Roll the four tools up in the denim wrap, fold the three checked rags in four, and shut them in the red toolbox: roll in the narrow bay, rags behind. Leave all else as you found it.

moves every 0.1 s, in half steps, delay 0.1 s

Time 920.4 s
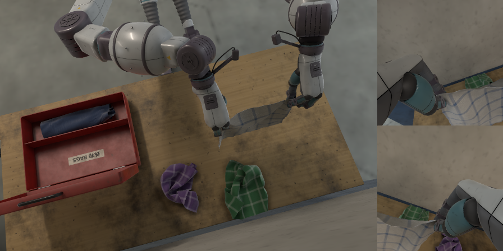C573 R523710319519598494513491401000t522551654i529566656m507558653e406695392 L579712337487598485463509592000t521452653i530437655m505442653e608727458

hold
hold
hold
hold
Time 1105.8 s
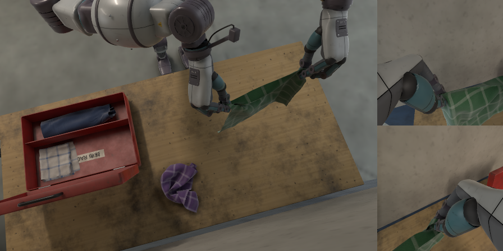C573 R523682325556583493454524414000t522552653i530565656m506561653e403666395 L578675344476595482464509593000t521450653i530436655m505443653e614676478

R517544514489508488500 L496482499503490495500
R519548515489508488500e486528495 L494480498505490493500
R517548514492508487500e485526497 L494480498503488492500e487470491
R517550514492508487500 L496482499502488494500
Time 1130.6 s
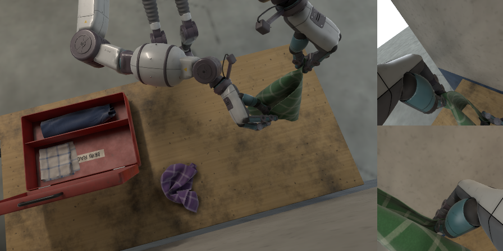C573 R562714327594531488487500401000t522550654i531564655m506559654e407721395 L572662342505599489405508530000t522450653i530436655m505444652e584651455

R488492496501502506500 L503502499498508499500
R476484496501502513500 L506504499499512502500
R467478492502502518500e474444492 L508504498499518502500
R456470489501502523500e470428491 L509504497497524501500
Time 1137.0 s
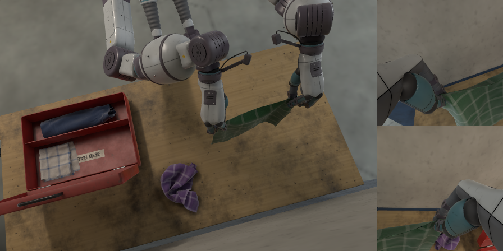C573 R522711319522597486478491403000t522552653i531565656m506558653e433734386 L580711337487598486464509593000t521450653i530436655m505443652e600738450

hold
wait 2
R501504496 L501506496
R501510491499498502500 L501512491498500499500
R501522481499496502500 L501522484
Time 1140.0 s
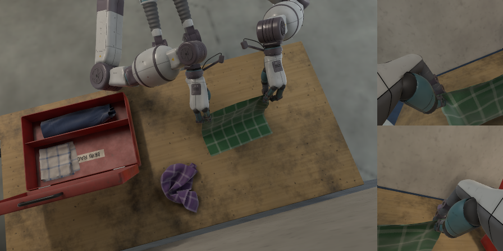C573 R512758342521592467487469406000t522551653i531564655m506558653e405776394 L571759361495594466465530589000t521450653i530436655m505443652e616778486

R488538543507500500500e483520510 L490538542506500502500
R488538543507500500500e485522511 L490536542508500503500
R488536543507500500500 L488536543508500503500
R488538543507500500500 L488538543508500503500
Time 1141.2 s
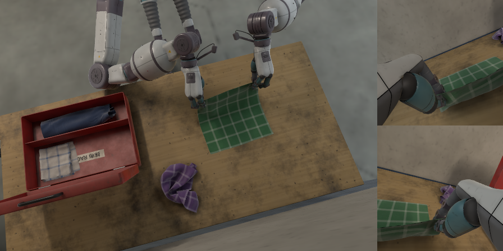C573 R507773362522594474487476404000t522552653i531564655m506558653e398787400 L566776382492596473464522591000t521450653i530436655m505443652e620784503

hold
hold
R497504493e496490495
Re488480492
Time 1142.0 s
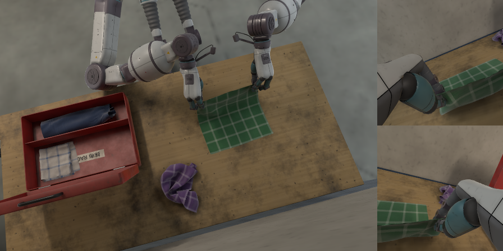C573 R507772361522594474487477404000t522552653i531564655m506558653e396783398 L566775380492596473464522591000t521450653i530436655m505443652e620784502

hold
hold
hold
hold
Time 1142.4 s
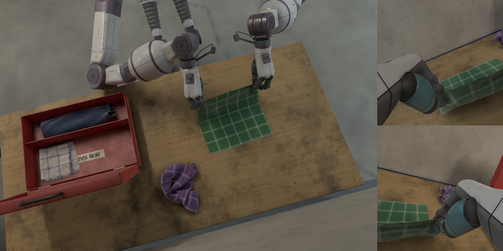C573 R507773361522594475487477404000t522552653i531564655m506558653e396783398 L566776380492596473464522591000t521450653i530436655m505443652e620784502

hold
R500500500
Re493488495
Re482464487
Re472444481
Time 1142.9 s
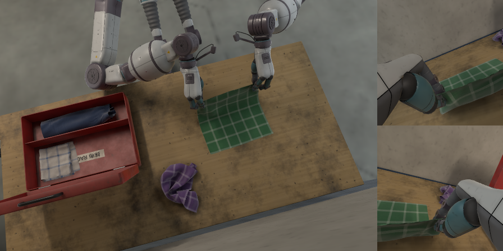C573 R507773361522594475487477404000t522552653i531564655m506558653e396782398 L566776380492596473464522591000t521450653i530436655m505443652e620784502

Re469434481
R500498500e471432482
Re473430483
Re476432486 L500502500
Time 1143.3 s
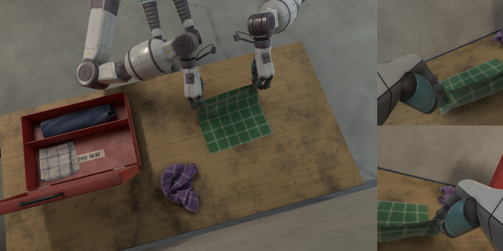C573 R507773361522594474487477404000t522552653i531564655m506558653e390770394 L566775380492596473464522591000t521450653i530436655m505443652e620784502

Re477432487
Re481430489
Re482430490
Re486428493
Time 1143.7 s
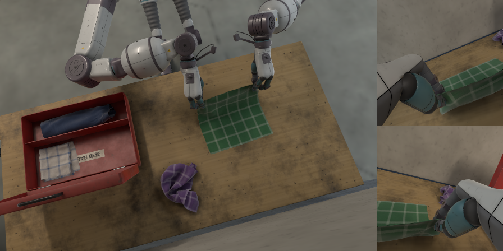C573 R507773362522594474487477404000t522552653i531564655m506558653e386756391 L566776380492596473464522591000t521450653i530436655m505443652e620784502

R500498500e487430494
Re491430496
Re492430497
Re494448498
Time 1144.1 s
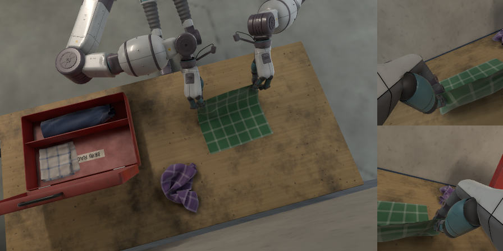C573 R507773362522594474487477404000t522552653i531564655m506558653e384742390 L566776380492596473464522591000t521450653i530436655m505443652e620784502

hold
hold
hold
R500500500498500499500
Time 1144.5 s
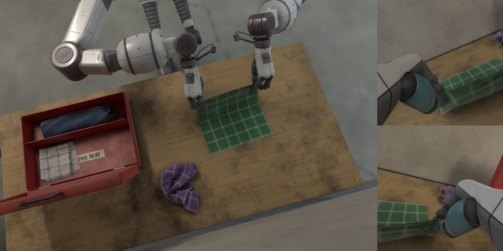C573 R507773362522594475487477403000t522552653i531564655m506558653e383735390 L566776380492596473464522591000t521450653i530436655m505443652e620784502

hold
R500500500500500500500
R501500498 L501500498
R502502494503498502500 L501502496503502499500
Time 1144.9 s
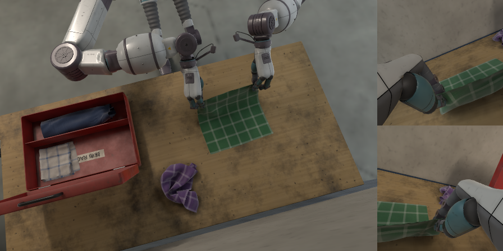C573 R507773362522594474487477404000t522552653i531564655m506558653e383735390 L566776380492596473464522591000t521450653i530436655m505443652e620784502

R504506491508496503500 L504504491506502499500
R506510485511494505500 L506506485510502500500
R508514478514490507500e503494499 L506510477516504501500
R509516472519488508500e503492499 L507510473518506503500
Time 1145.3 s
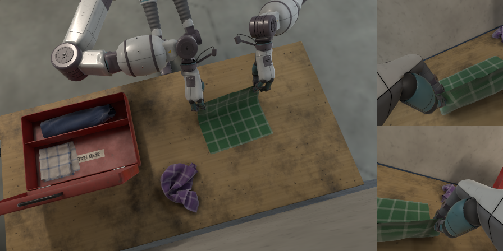C573 R508774359519596482492483402000t522552653i531564655m506558653e383735390 L567777378491598480466516593000t521450653i530436655m505443652e619783498

R510516471520488509500e504494498 L510510471518506503500
R513518470522488508500e512498496 L510512471520504502500
R513518467520488506500 L510514468520504502500
R511518464520488506500 L511514464519504504500
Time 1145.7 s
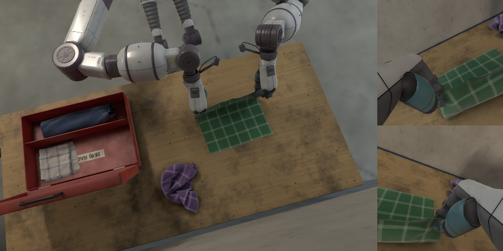C573 R510778353514599498501498400000t522552653i531564656m506558653e386734389 L569779372489599494469502595000t521450653i530436655m505443653e617780489

R509520462519490504500 L512518462519502504500
R512520462520492502500 L513518460521500505500
R511520459522492500500 L513520460520500506500
R512520457522492500500 L512520457518500505500
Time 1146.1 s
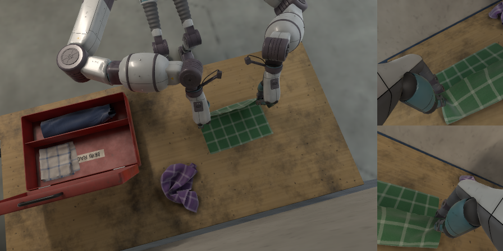C573 R512782347511599512507511401000t522552653i531565656m506558653e389735388 L571783366485599507470489595000t521450653i530436655m505443653e613779482

R511522456520492502500e528504495 L512522457519500504500
R512520457520492502500e533502494 L512520457521500505500
R511520456520494502500e539504493 L515518457520500506500
R514522459522494500500t504531486 L515520457520500506500
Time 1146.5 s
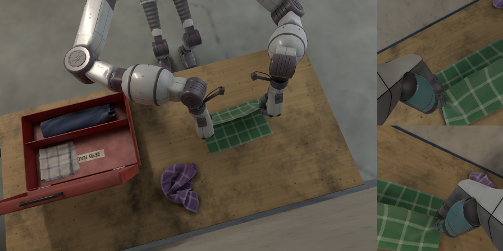C573 R514786339509596527512526404000t522552653i531565656m506559653e395737387 L573787358481596522471474592000t521450653i530436655m505443653e608776471

R512520457520496502500 L515520454521500505500
R513520456520496502500 L513520456521500505500
R512520457520498502500 L512520457519500504500
R511522459519498504500 L514522459518500505500
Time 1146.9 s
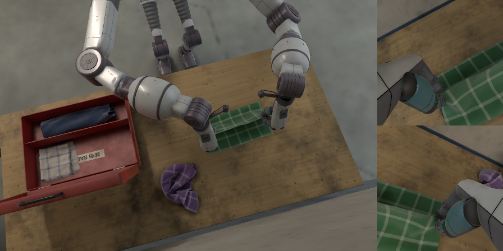C573 R518790330506589544514543411000t521553653i531565656m506559653e409740386 L576791349476590537473457586000t521450653i530436655m505443653e599770457

R512522462518498503500 L512522462517500504500
R510520468513498502500 L508520467513500502500
R507518476511500502500 L507516473509500501500
R504512483506500502500 L505512482506500502500
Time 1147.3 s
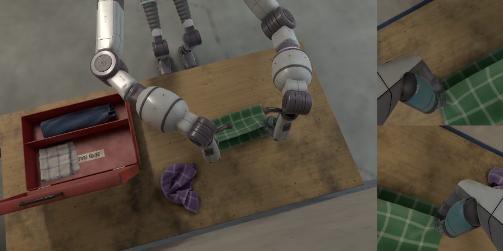C573 R520794323504584554515553417000t521553653i531565656m506559654e421741385 L578795342473584547475447581000t521449653i530436655m505443653e591765448

R502508489 L504506491
R501502496500500500500
R500500500
hold
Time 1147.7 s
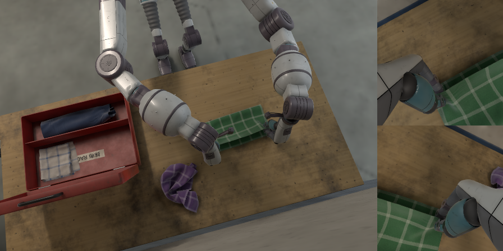C573 R520795322504583555514554417000t521553653i531565656m506559654e423742386 L579796341473583548475446580000t521449653i530436655m505443653e589764446

hold
hold
Rt504527488i497479491m501493496 Lt504471487i498522490m502505497
Rt502512494i498491495m500503498 Lt503486494i499509496m501495500
Rt500493499i498509500m500513500 Lt501505499i499491500m500483502
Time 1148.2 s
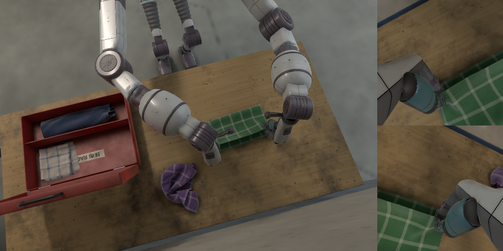C573 R520795322504583555514554417000t522553653i532565656m506559654e423742386 L579796341473584548475446581000t521449653i531436655m505442653e590764446

Rt500484501i499514500m500519502 Lt500514501i499486499m500485501
Rt500481502i498514499m500518502 Lt501517501i499485499m501483501
Rt500487501i499509499 Li500490499
Rt500496500i499502499m500503500 Lt500504500i500497500m500495501
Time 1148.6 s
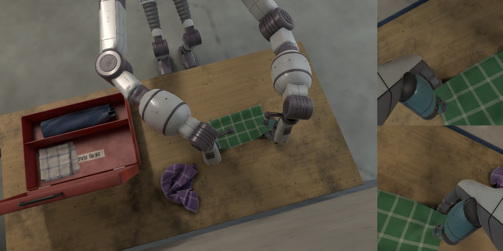C573 R520795322504583555514554417020t521538653i530579655m506578655e423742386 L579796341473584548475446580019t521462653i530421654m506423654e590764446

Ri500499500
Rt500501500
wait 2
R501500496 L502500497
R503500492 L503500492
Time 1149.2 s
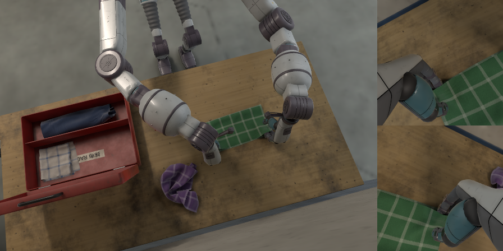C573 R520795322504583555514554417023t521536653i530579655m506580655e423742386 L579796341473584548475446580023t521464653i530420655m506421655e590764446

R506498485497500501500 L506498485498498499500
R505498479e519488501 L508496478
R507496473493502500500 L511494474494500498500
R506492470491502499500 L510490471492500497500
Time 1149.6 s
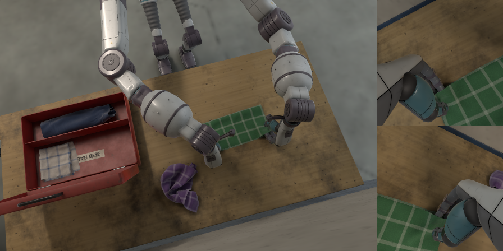C573 R521795319503584554514553417022t521536653i530579655m506580655e426741386 L580796337473584547474447581023t521464653i530421655m506421655e588762444

R505486472488500499500 L513488475491500496500
R501480474487500498500 L513480477486500495500
R499472480482500497500 L513472485482500495500
R496464485480500498500 L513464492480500494500e530500523
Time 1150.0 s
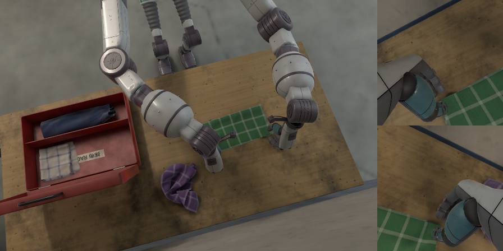C573 R522792312505588547514546412022t521536653i530579655m506580655e428738386 L583793332475588540473454585023t521464653i530421655m506421655e587759443

R492454494476500496500 L509456501477500494500
R487448501473500496500 L510448507476500493500
R487444505473500496500e438472498 L508444513474500492500
R489446509476500496500e444470500 L509446516476500493500
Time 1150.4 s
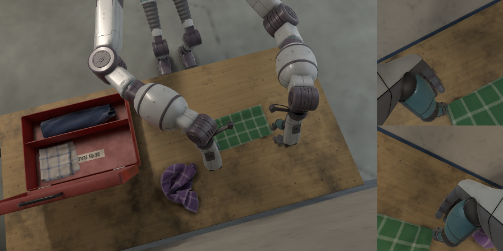C573 R520783311507595531515530406022t521536653i530579655m506580655e419735385 L585784331480595525471470591023t521464653i530421655m506421655e594760448

R493466507485502497500 L508466510483500496500
hold
R499502497500500500500
R501504496
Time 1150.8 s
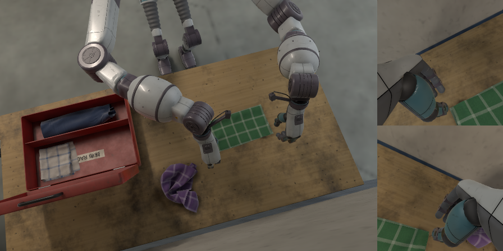C573 R519777312509597522515520403022t521536653i530579655m506580655e411731385 L586777333483597515470480593023t521464653i530421655m506421655e599762454

hold
hold
R501498503 L499498504
L501498503
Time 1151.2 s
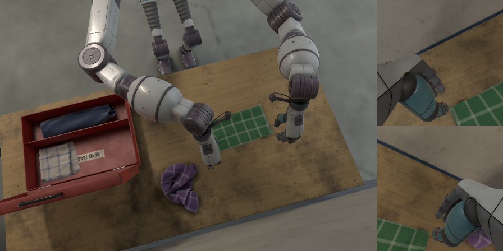C573 R519777311509597522515521403022t521536653i530579655m506580655e411731385 L586778333483597516470480593023t521464653i530421655m506421655e599762454

hold
L500500500
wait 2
R500484507493506500500t500496500i500504500m500503500 L509484508491500499500
R503470514486512500500t500493500i500507500m500507500 L519470515485500497500
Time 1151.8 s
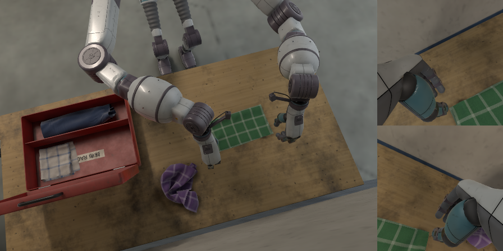C573 R519777311508597522515521403022t521536653i530579655m506580655e411731385 L586778333483597516470479593023t521464653i530421655m506421655e599762454

R509466523485520504500t500490500i500510500m500510500 L530464523482500497500
R517476529488526506500t500489500i500511500m500511500 L535468524485500497500
R521486529493532507500t500489500i500511500m500511500 L542476524487500498500
R524490529494534508500t500489500i500511500m500511500 L542482524489500498500
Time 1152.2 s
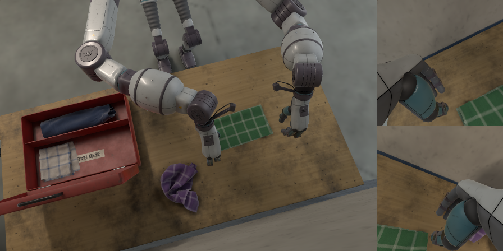C573 R520771315509599512502512401042t521527653i530589655m506589655e410727385 L591771336485599505470491595023t521464653i530421655m506421655e605764461

R524488529494534508500t500489500i500510500m500510500e548474501 L542482524489500498500e532500539
R526486530494534508500m500507500 L542476524489500498500
R523486530494534508500 L542476527489500498500
R523490530496534509500 L542480527489500498500
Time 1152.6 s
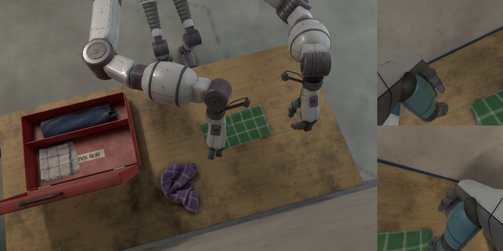C573 R525769321506600505475506404068t521514653i530602655m506603655e421723386 L601766342487599496470500595023t521464653i530421655m506421655e612764471

R524492529496534509500 L542482524489500498500
R526494530496534509500 L543482522491500499500
R527500528497534508500e566488509 L540482523491500499500
R528506527498534506500e564480513 L537486521
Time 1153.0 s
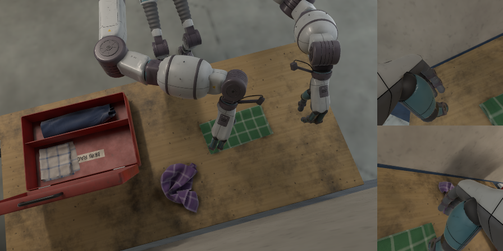C573 R529767327502600501454502411070t521513653i530603655m506603655e430721386 L609763346489599490470506595023t521464653i530421655m506421655e616765476

R526514525499536504500e566478514 L535490519496500499500
R526518525499536502500e563478514 L535492517
R527520524499536502500e565476518 L536492518498500499500
R527518524499534502500e567478519 L536488518497500498500
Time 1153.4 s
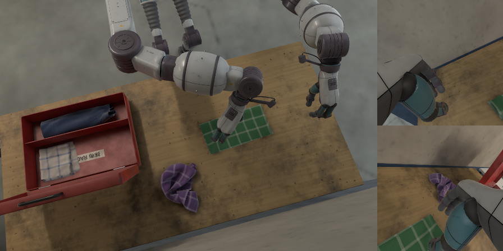C573 R534770332500600500434500425070t521513653i530603655m506603655e443717389 L616761350489599487470510595023t521464653i530421655m506421655e619765482

R529518525499534502500e567482522 L535490519496500499500
R526522525501534503500e567494522 L534496518
R528520522502536501500e565508523 L535492517498500499500
R527522521500534500500e560520519 L533492516498500499500
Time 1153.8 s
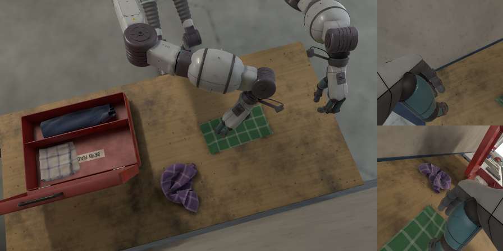C573 R540774337499600499417499444070t521513653i530603655m506603655e456714393 L623758354490598485470512595023t521464653i530421655m506421655e622764486

R524522521499532502500e554524520 L530494516
R521516519499528502500e551510521 L527494514497500501500
R515508513500520500500e535500517 L519494511
R509506508500512500500e521494512 L512498508
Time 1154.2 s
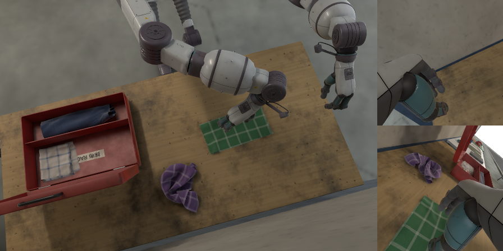C573 R545778341499600499406498467070t521513653i530603655m506603655e469717398 L630757357490598483470514594023t521464653i530421655m506421655e624763490

Re511498505
hold
hold
hold
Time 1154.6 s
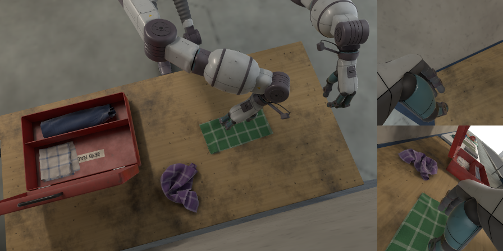C573 R546779342498600499405498470070t521513653i530603655m506603655e470717399 L631757357490598483470514594023t521464653i530421655m506421655e624763491

hold
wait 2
L501500498
R499502497
hold
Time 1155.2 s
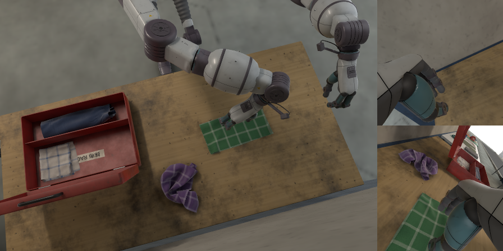C573 R546779342498600499405498470070t521513653i530603655m506603655e470717399 L631757357490598483470514594023t521464653i530421655m506421655e624763491

hold
hold
R499506502
R499514502
R498528499
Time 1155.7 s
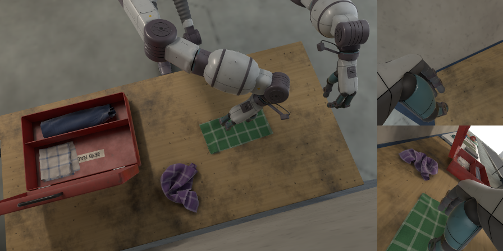C573 R546779342498600499405498470070t521513653i530603655m506603655e470717399 L631757357490598483470514594023t521464653i530421655m506421655e624763491

R499542497
R498554499
R498560499
R498556499
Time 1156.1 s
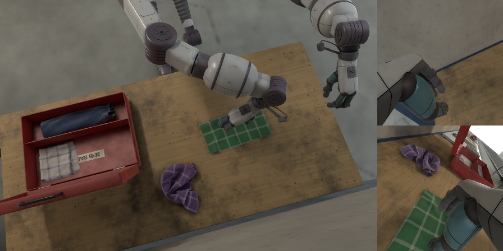C573 R545787342498600500405498470070t521513653i530603655m506603655e470722398 L631757357490598483470514594023t521464653i530421655m506421655e624763491

R498550499e498542496
R498534499
R498522499
R500506500
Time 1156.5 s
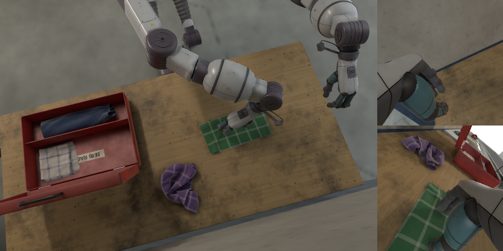C573 R545797342498600500405498470070t521513653i530603655m506603655e470730398 L631757357490598483470514594023t521464653i530421655m506421655e624763491

L500500500
hold
hold
hold
R500502500
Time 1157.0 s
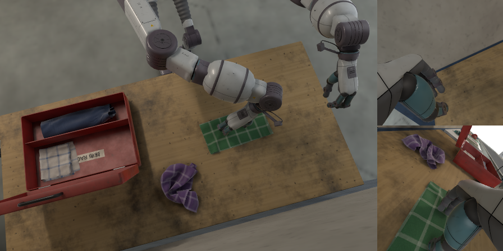C573 R545798342499600499405499470070t521513653i530603655m506603655e470730398 L631757357490598483470514594023t521464653i530421655m506421655e624763491

R500504500
R500508500
R501510498499502502500
R501508498
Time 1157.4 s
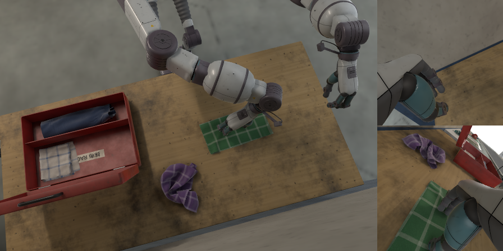C573 R545799341499600499405498470070t521513653i530603655m506603655e470731398 L631757357490598483470514594023t521464653i530421655m506421655e624763491

R500500500500500500500t501500500
hold
hold
hold
